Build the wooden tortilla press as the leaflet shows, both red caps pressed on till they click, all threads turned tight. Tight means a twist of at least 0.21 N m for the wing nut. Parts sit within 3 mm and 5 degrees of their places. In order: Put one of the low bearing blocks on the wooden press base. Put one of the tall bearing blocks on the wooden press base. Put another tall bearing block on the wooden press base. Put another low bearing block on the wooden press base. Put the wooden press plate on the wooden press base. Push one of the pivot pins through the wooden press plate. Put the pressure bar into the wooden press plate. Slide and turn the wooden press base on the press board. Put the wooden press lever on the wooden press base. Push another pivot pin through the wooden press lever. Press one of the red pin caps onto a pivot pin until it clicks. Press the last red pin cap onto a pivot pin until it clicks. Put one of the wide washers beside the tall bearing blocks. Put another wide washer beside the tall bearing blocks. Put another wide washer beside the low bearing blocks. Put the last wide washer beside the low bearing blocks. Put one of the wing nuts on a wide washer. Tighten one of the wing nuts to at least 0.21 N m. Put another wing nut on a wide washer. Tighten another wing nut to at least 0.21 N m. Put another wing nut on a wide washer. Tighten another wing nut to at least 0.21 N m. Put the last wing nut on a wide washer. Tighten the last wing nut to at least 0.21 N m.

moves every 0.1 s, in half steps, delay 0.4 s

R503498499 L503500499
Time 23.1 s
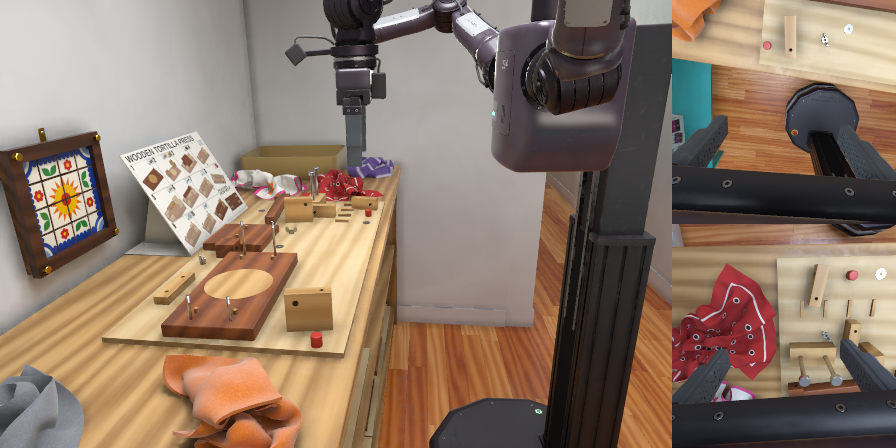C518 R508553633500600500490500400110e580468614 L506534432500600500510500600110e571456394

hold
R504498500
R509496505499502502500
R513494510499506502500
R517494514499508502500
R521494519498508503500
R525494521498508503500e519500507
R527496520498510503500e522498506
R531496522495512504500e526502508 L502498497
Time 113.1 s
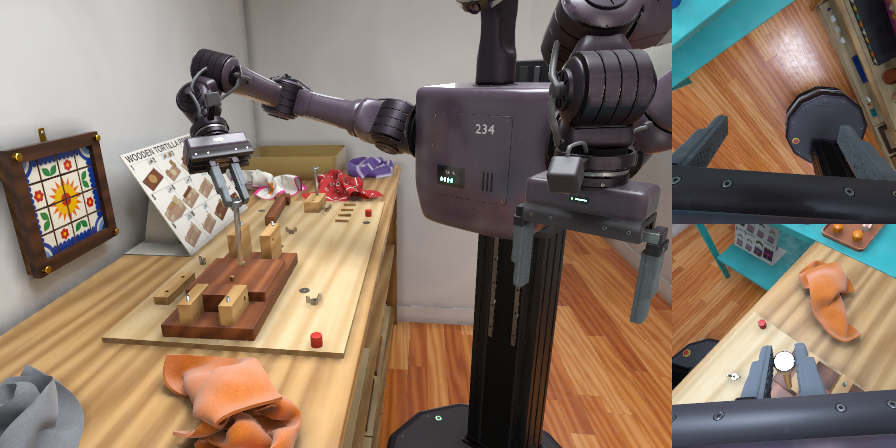C518 R455554444537574444417500445021e465518551 L561562364500600500430500572110e633482390

R548500505538464550500e576390408
R545500503535464552500e586406411
R543498502531464555500
R545496498527464557500e597438420
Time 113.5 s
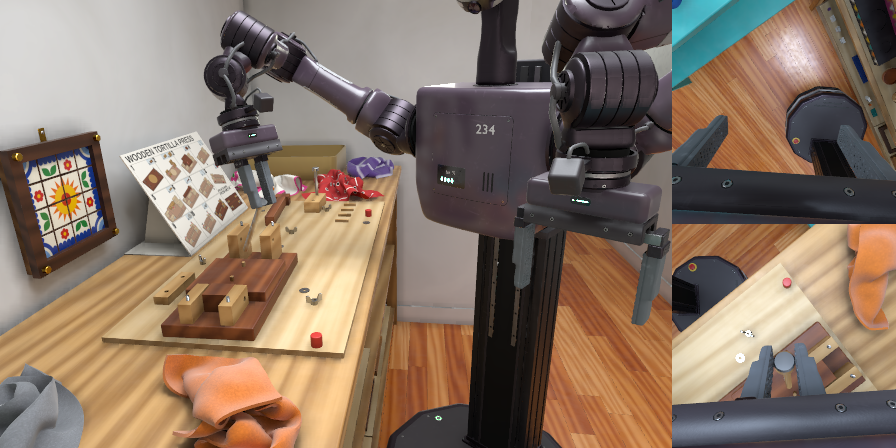C518 R466556444523595478433500426021e469495533 L562562364500600500430500572110e633482390

R544496495523464557500e609446427
R540504495517468554500e599464432
R534516497513472549500
R525538496509478537500
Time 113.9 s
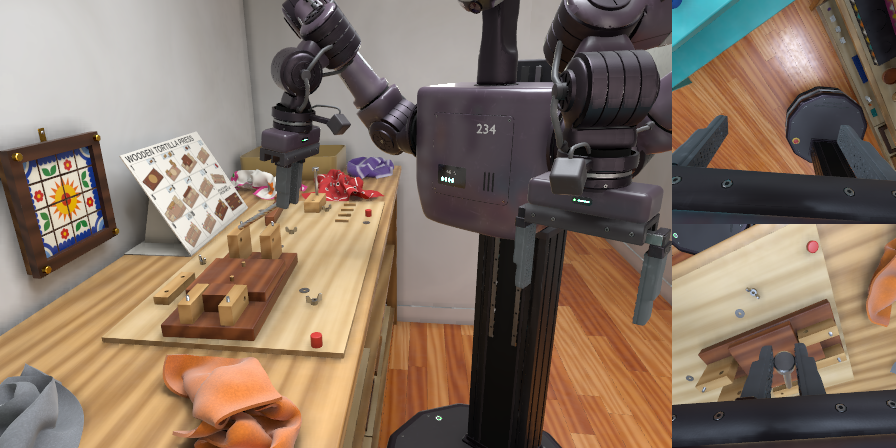C518 R477556444480598509459500409021e486474515 L562562364500600500430500572110e633482390

R515562497505484524500
R507586500500492512500
R503602502
R501608503
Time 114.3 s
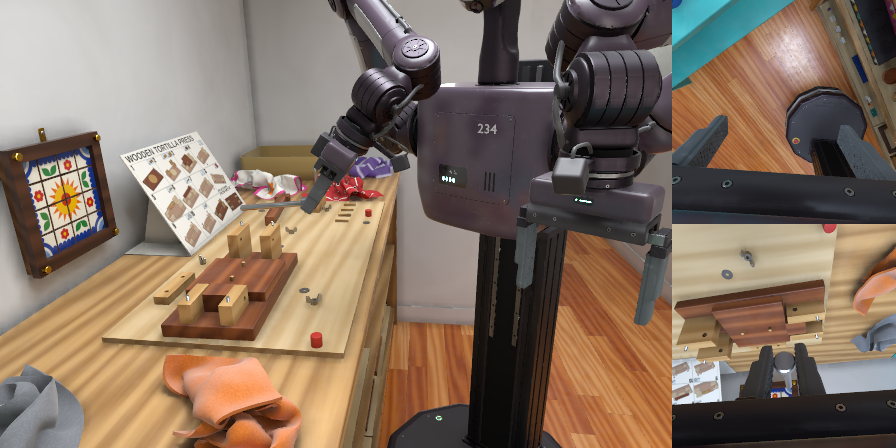C518 R484557443445582512479500402021e507465500 L562562364500600500430500572110e633482390

R501606503
R502598504500498500500
R502582504
R502556504
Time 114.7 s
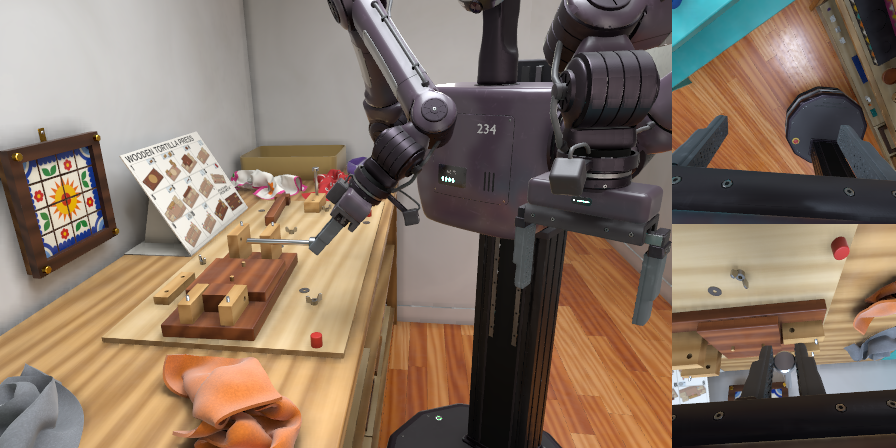C518 R486578442435575509486500401021e509471484 L562562364500600500430500572110e632482390

R501534503
R501514503
R501502503
hold
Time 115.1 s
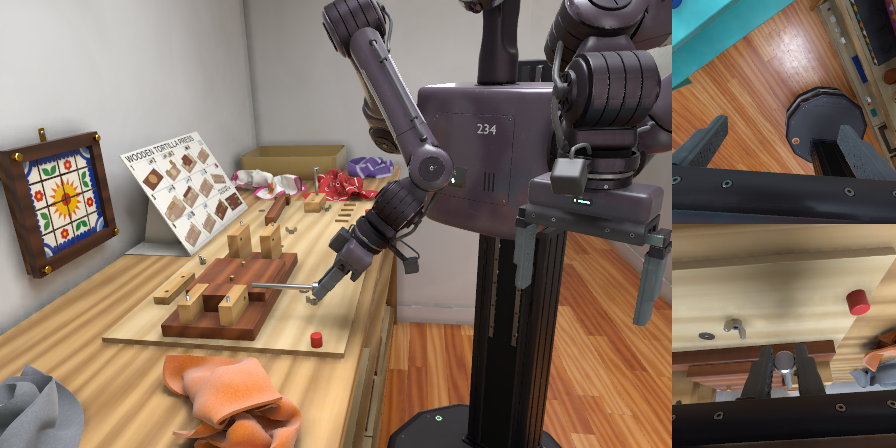C518 R487597442435575509487500401021e507483469 L562563364500600500430500572110e633482390

hold
hold
hold
R498498503
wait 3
R501500503e488512497
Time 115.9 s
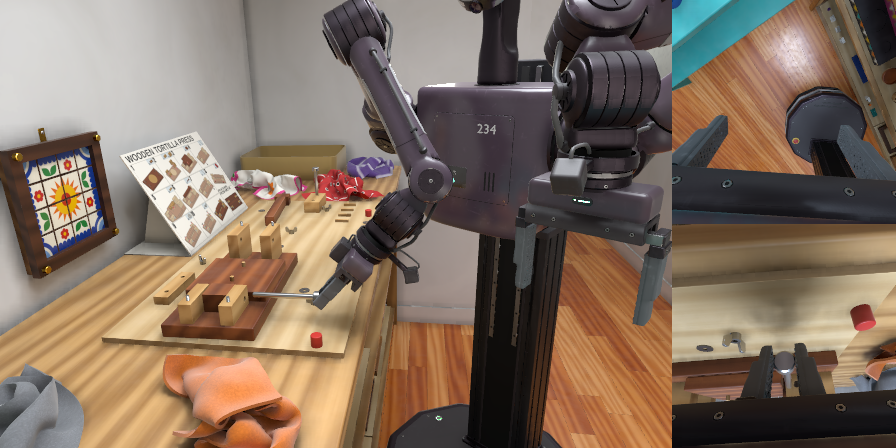C518 R487601442435575509487500401021e507486466 L562562364500600500430500572110e633482390

Re471520497
Re464524498
R497498501500500504500e473528491
R494500494502500513500e495534476
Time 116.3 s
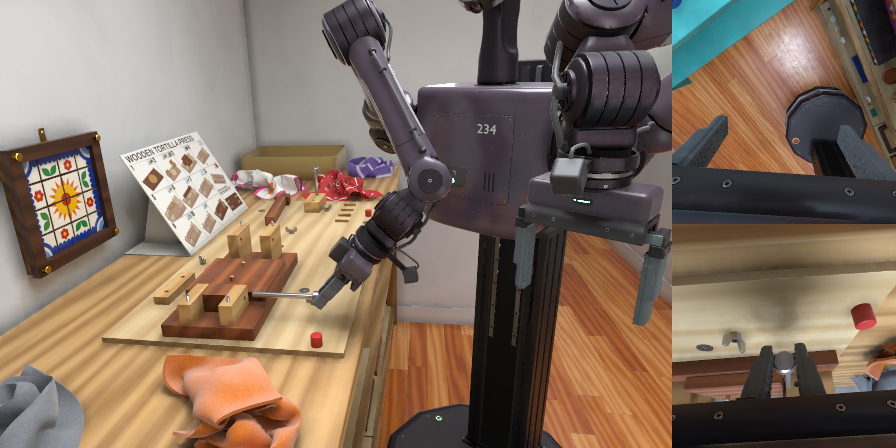C518 R486601442435575509487500401021e507486467 L562562364500600500430500572110e633482390

R493500489502500520500
R493500489502500520500
R492500493501500514500
R489500498500500507500e503516488
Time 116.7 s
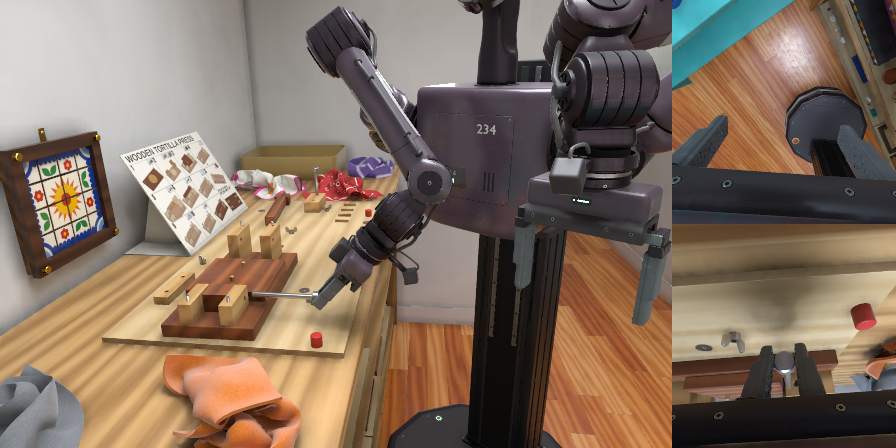C518 R486602442433574509487500401021e501491466 L562562364500600500430500572110e633482390

R486498504500500504500e491514495
R486498504
R489500503
R491498504e504496500
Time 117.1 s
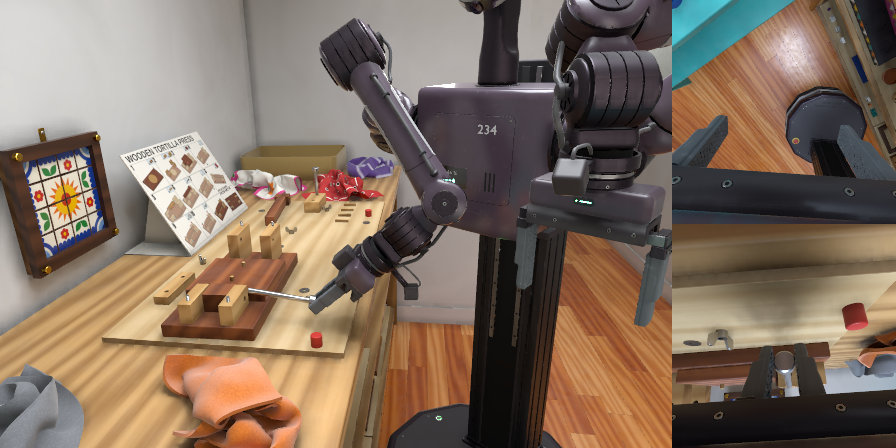C518 R484602439425565510487500401021e506496460 L562563364500600500430500572110e633482390

R488498505e509494501
hold
R491498504501500503500
hold
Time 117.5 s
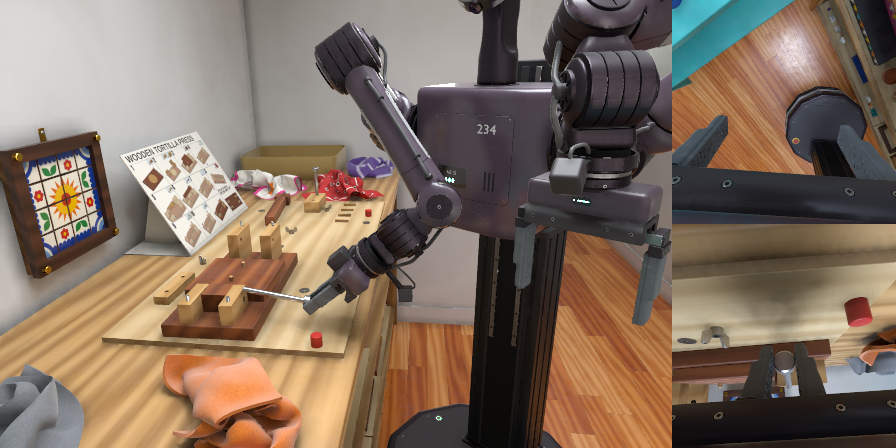C518 R482602439424564510486500401021e504497460 L562562364500600500430500572110e632482390

hold
R495498504
R498498503
R505498503e495508497
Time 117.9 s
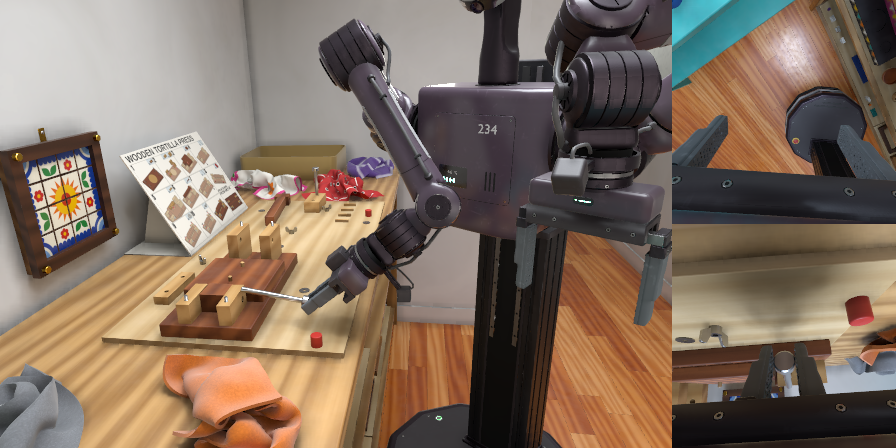C518 R481602439424564510487500401021e505496460 L562562364500600500430500572110e632482390

R516498505499500497500e493504500
R523498509498500487500e497482512
R525496512497500482500e499464525
R519496515498500480500e491462532
R510496515498500483500e483474529
hold
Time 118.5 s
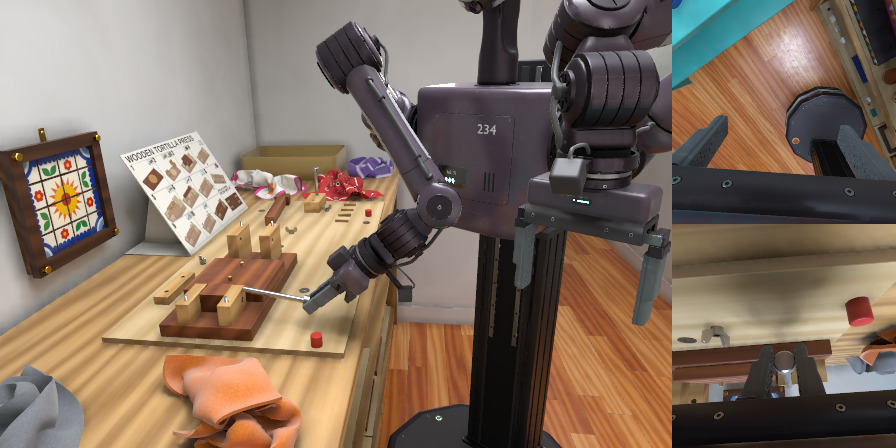C518 R483602439424565510486500401021e505497460 L562563364500600500430500572110e632482390

hold
hold
hold
R498498499500500504500
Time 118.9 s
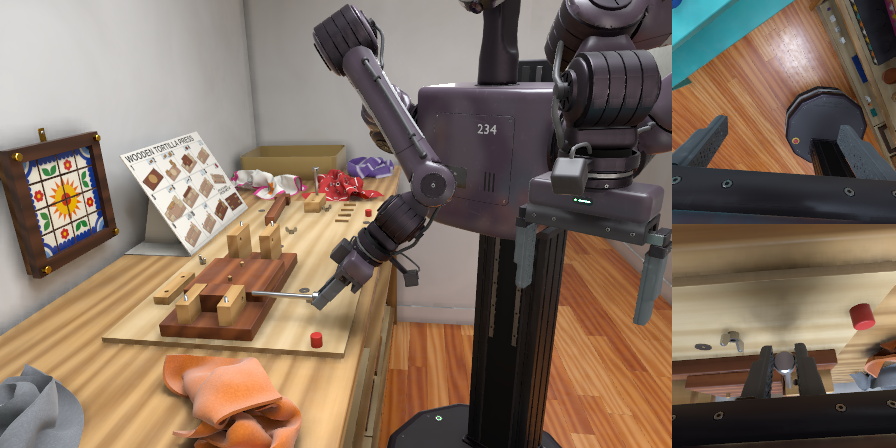C518 R486602442433574509487500401021e503490466 L562562364500600500430500572110e633482390

R493500496500500512500
R491500492502502517500e523528467
R494500494503500515500e516528472
R497498498
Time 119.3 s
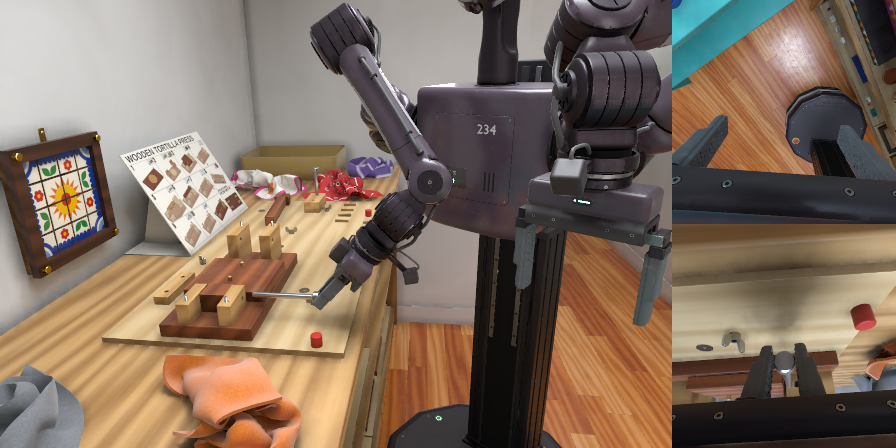C518 R486602442435575509486500401021e502490466 L562563364500600500430500572110e633482390

R499498502499500502500
hold
hold
R498500499500500493500
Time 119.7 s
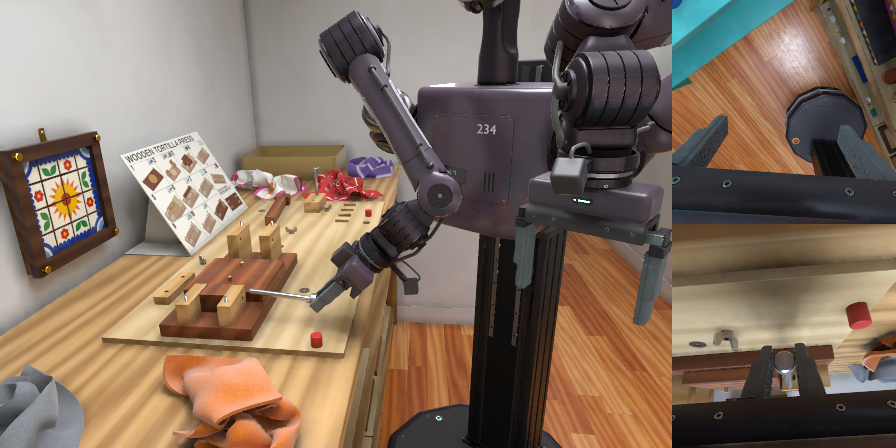C518 R485602440428568510486500401021e506494461 L562563364500600500430500572110e633482390

R498500496499502486500
R496500495496502484500
R498502496496502484500
R496500500
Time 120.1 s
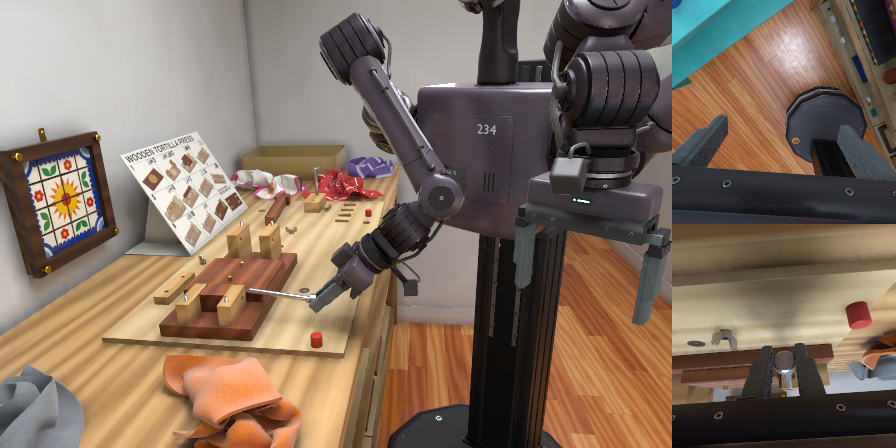C518 R485602440427568510486500401021e506494461 L562562364500600500430500572110e633482390

R492498502499500497500
R489498503
R489498503
R488498505
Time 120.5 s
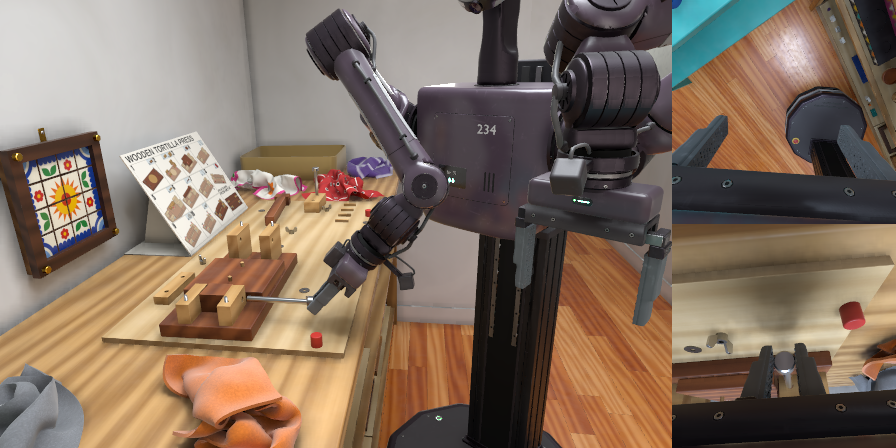C518 R484602439436576510485500401021e499492466 L562562364500600500430500572110e633482390

R490498506
R490498506
hold
hold
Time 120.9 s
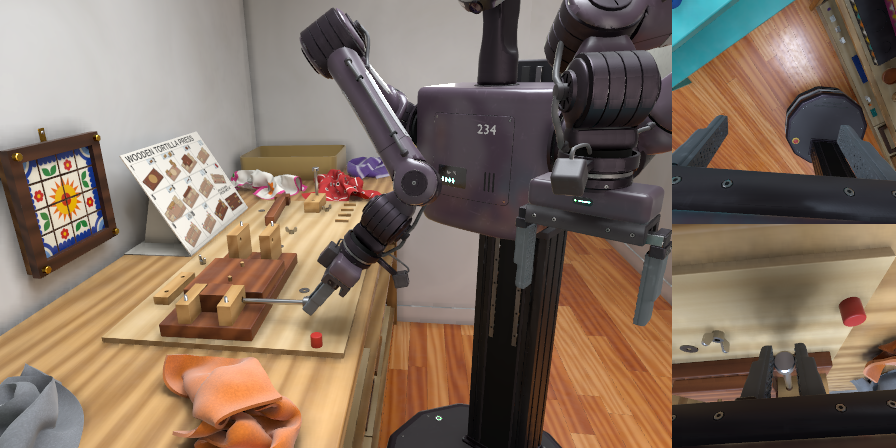C518 R482602439437577510485500401021e498491468 L562563364500600500430500572110e633482390

R493500505
hold
hold
R500500504
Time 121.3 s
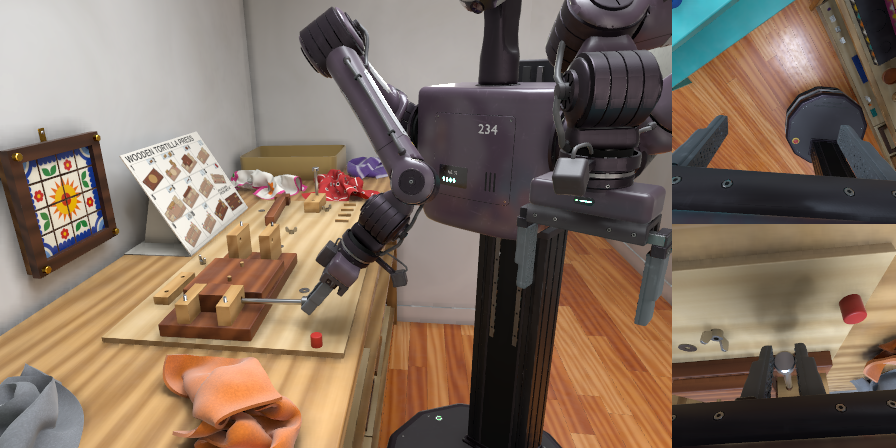C518 R482602439437577509485500401021e497491468 L562562364500600500430500572110e632482390

R505500503
R514498504501500505500
R521496503502500513500
R518496506502498517500
R508496509503498518500
R501496510502498513500
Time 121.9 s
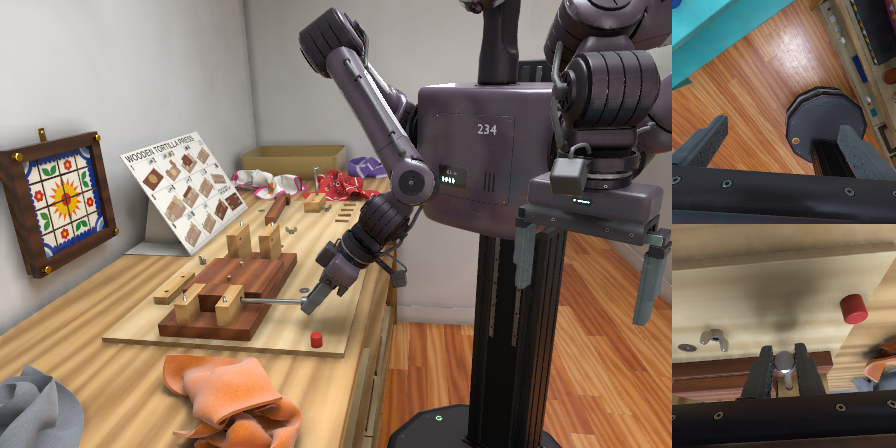C518 R482602439437577509485500401021e497491468 L562563364500600500430500572110e632482390

hold
hold
hold
R499500497499502495500
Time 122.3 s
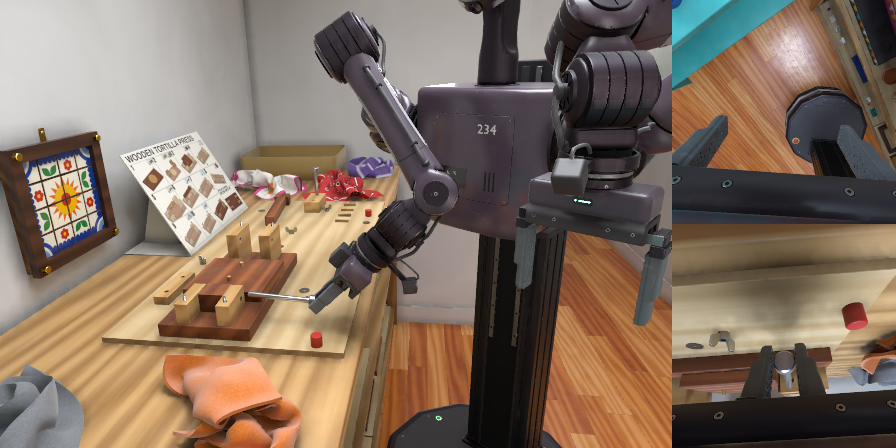C518 R485602439430571510486500401021e505494462 L562563364500600500430500572110e633482390

R497500494498502487500
R494500494497502485500
R495500497496502486500
R493500500498502492500
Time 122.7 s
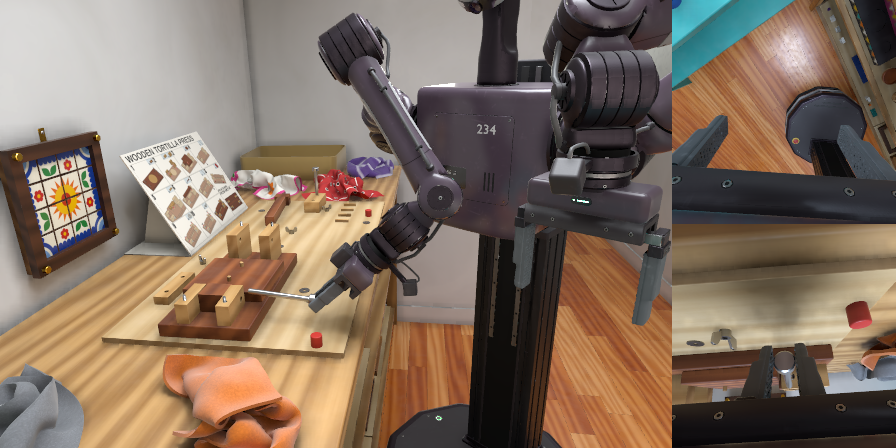C518 R485602440427568510486500401021e506494461 L562562364500600500430500572110e632482390

R492500502
R491498504
R488498505
R488498505
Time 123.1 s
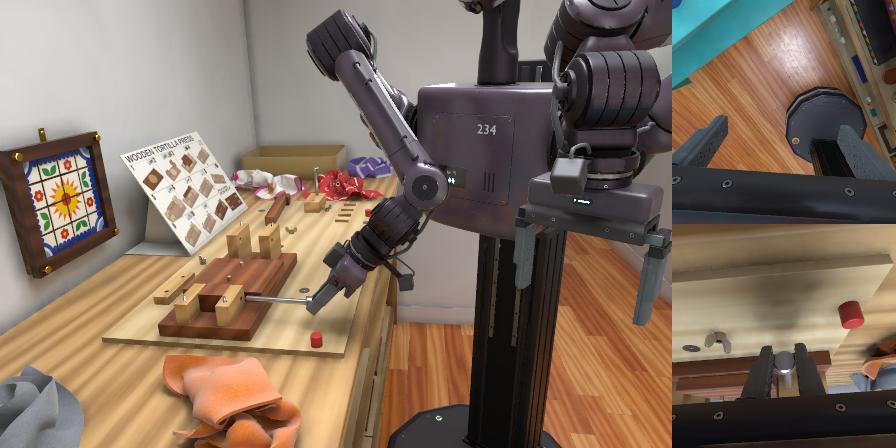C518 R484602438435575510485500401021e500492466 L562563364500600500430500572110e633482390

R490498506
R494498503
hold
hold
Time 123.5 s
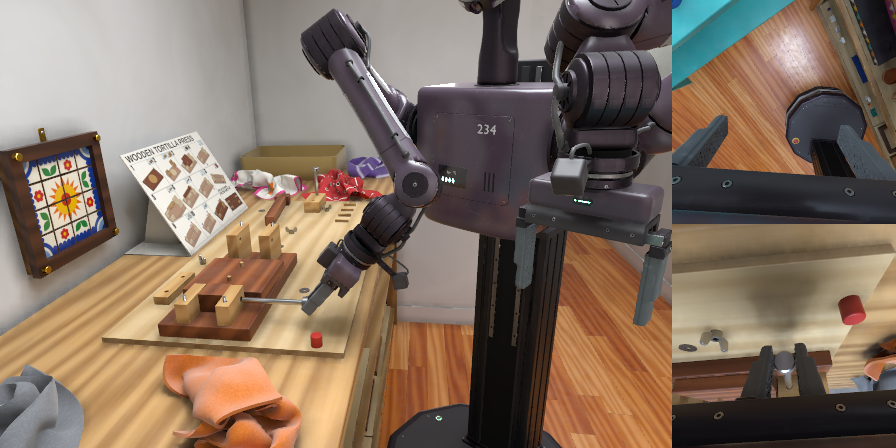C518 R481602438436576510484500401021e498492467 L562563364500600500430500572110e633482390

hold
R490500506
R474500508
R459498511
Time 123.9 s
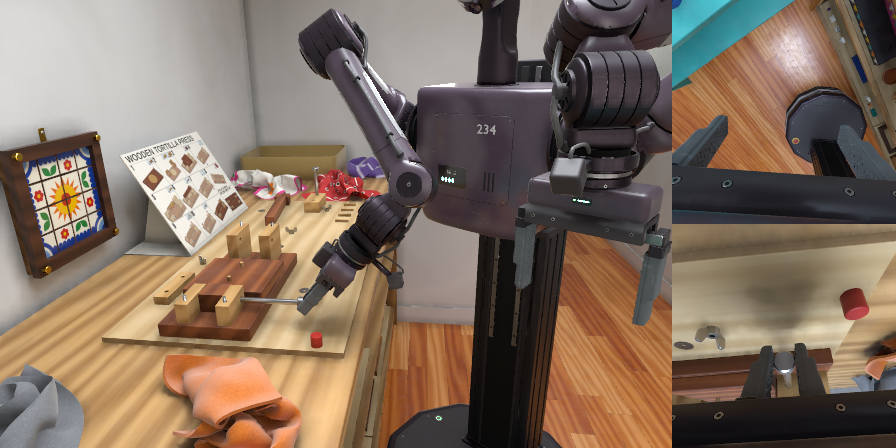C518 R480602439436576510484500401021e497491468 L562562364500600500430500572110e633482390

R450498510500500500500
R445498512
R445498512
R447496511
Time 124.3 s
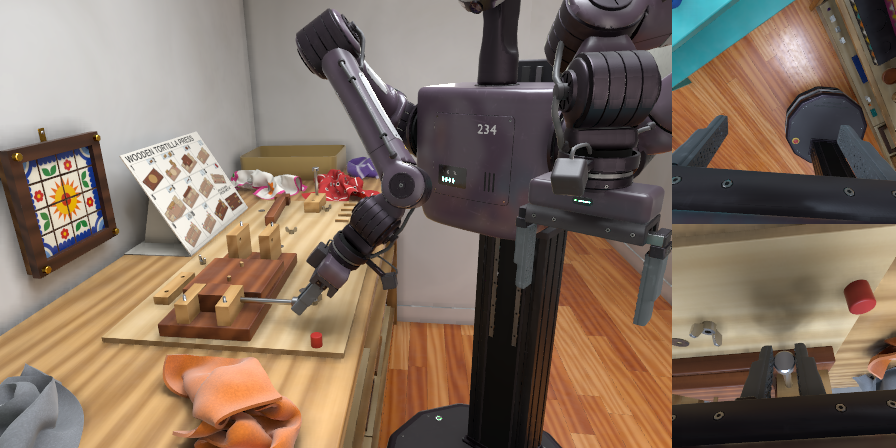C518 R477602439436576510484500401021e496491469 L562563364500600500430500572110e633482390

R447496511
R453498510e475506520
R463498509e468514519
R475498507e476512514
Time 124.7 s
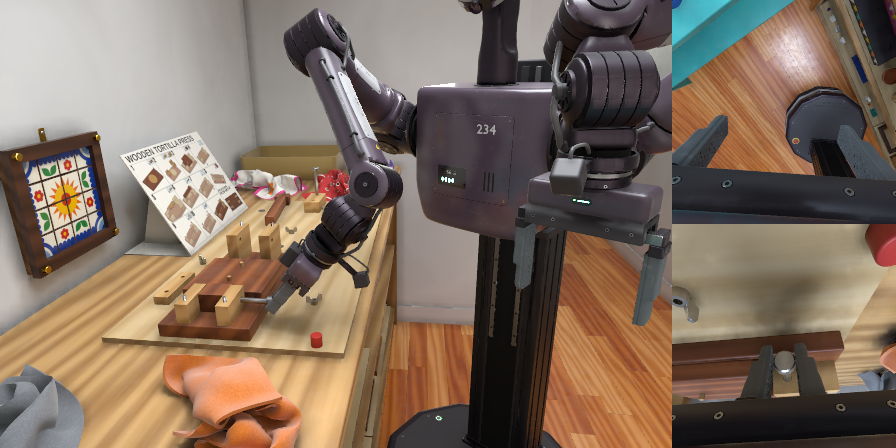C518 R464602441436576510485500401021e491490474 L562563364500600500430500572110e633482390

R485498505
hold
hold
hold
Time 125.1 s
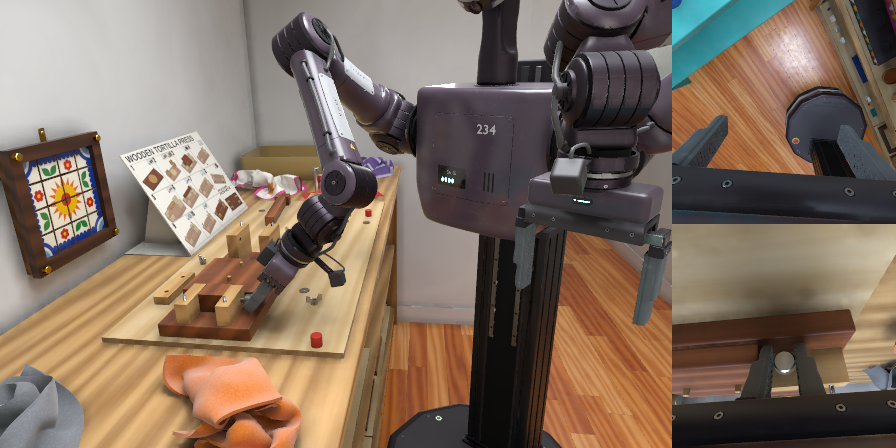C518 R455602443436576510484500401021e485491479 L562562364500600500430500572110e633482390

hold
R501498503500500500510
R501498503500500500506
R502498501
R502500501
hold
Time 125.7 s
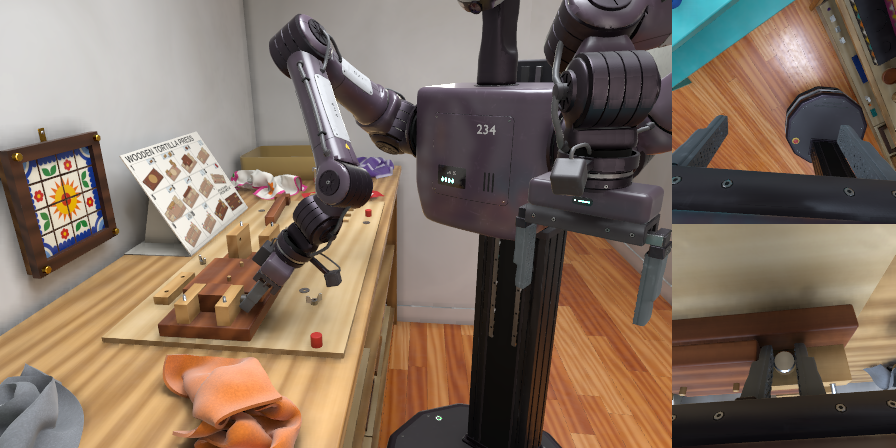C518 R454602443436576510484500401021e483492480 L562563364500600500430500572110e633482390

hold
hold
R514482499
R530460496
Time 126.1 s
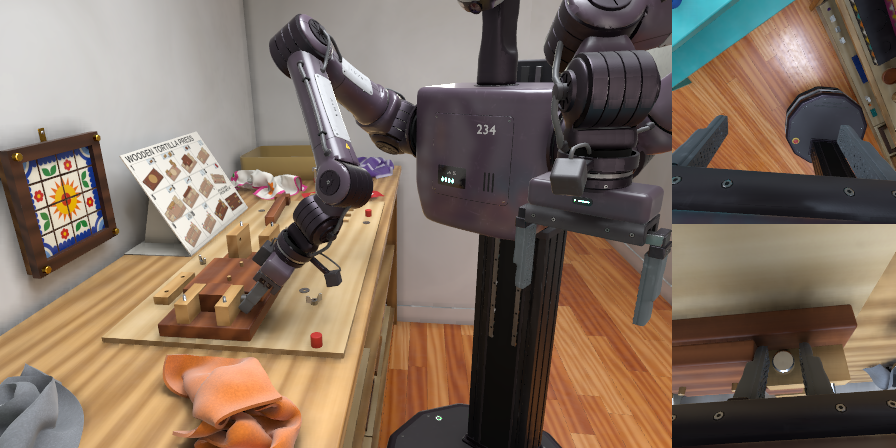C518 R454602443436576510484500401027e483492479 L562563364500600500430500572110e633482390

R541438496
R540426498
R516424500
R491432504e519460534
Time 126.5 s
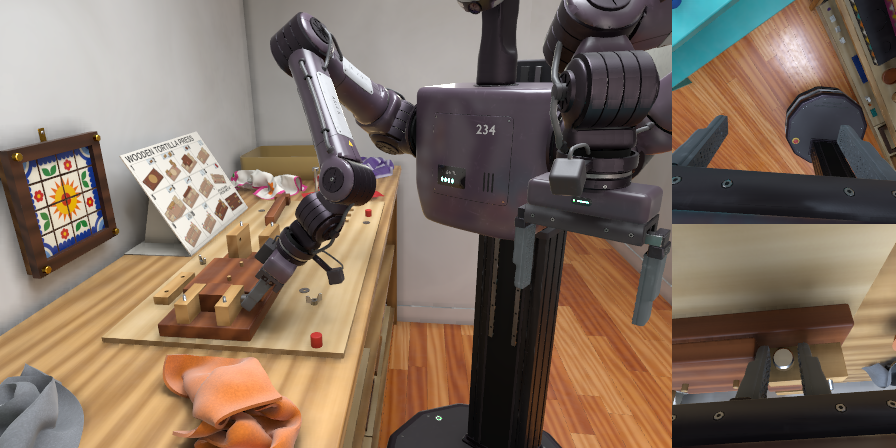C518 R456600442436576510484500401027e484491480 L562563364500600500430500572110e633482390

R488458505e518472522
R495486504
hold
hold
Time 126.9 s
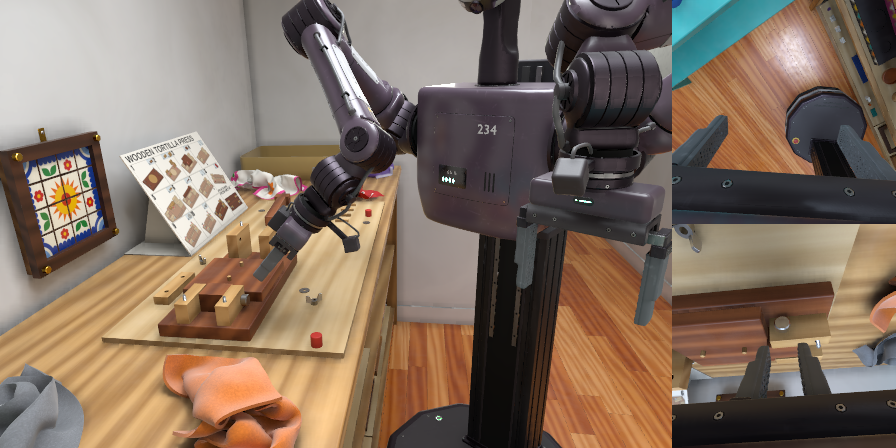C518 R461584441436576510485500401027e489483485 L562563364500600500430500572110e633482390

B500500499
B502502491
B504505477
B507508461
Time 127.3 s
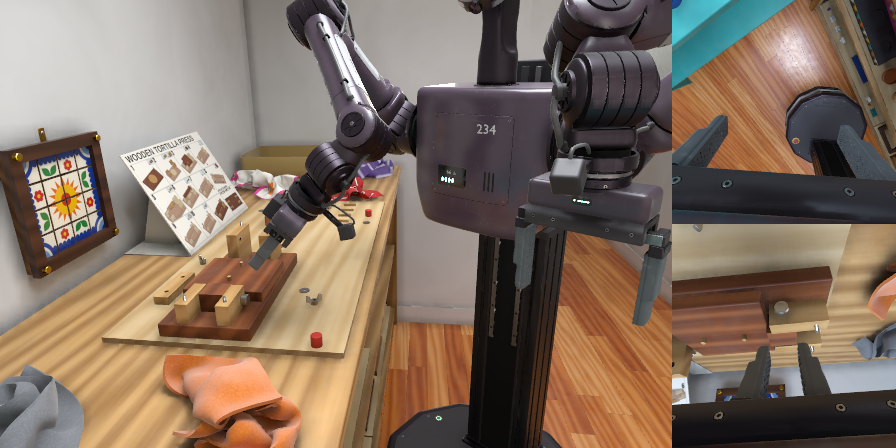C518 R460581442436576510484500401027e491479488 L562563364500600500430500572110e633482390

B510510447
B513512437
B514512433
B514512432
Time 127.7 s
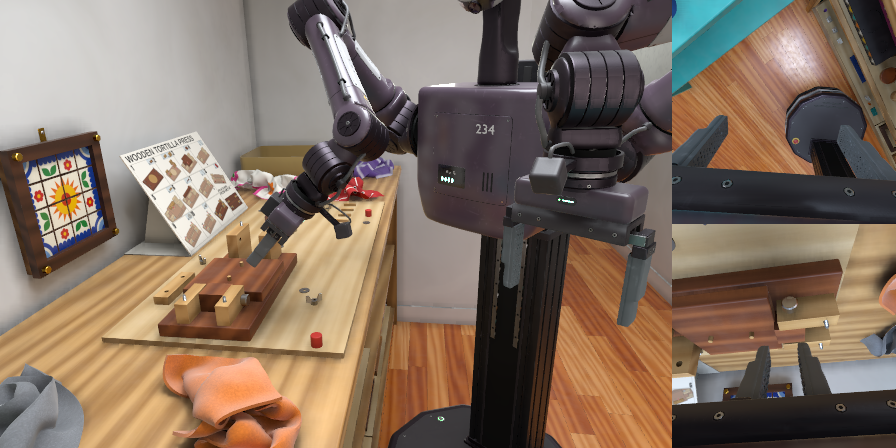C518 R458581446436576513480500402027e491479490 L556562364500600500434500575110e629482387

B512512436
B511511444
B508508456
B505505471
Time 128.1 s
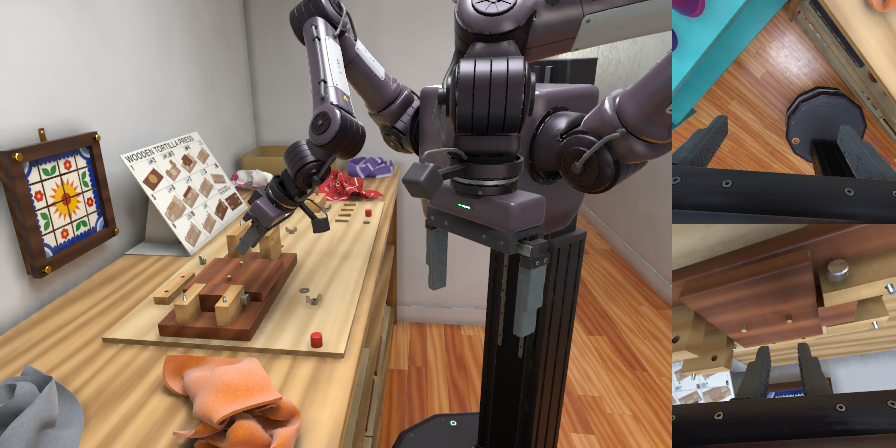C518 R451581463440576525461500408027e492479499 L531563363500600500449500586110e609482373

B502503487
hold
hold
hold
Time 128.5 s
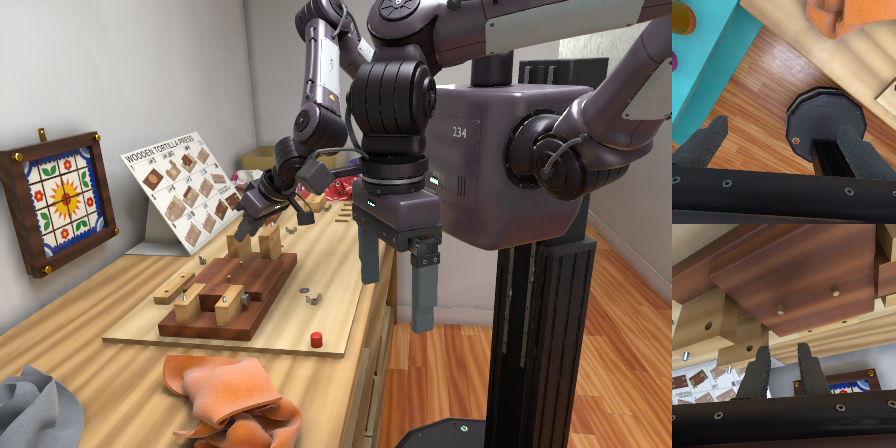C518 R448581478445576534447500415027e494479508 L512563367500600500463500593110e588482364

R499500502
hold
hold
hold
